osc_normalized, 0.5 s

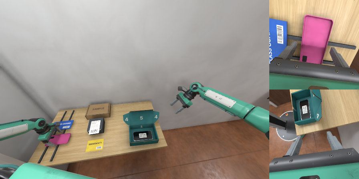R 639 -204 241, -22 53 -82, 96 26 -9, 72. L 354 671 45, 3 -9 -100, -95 -30 0, 96. Base. Head 10 39. Camera 139 16 795, 76 13 -63, 17 -99 0

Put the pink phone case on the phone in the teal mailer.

[0.000, 0.001, 0.000, 0.000, 0.000, 0.000, -0.30, -0.001, 0.007, -0.135, 0.000, 0.000, 0.000, -0.74, 0.000, 0.000, 0.000, 0.000, 0.000]
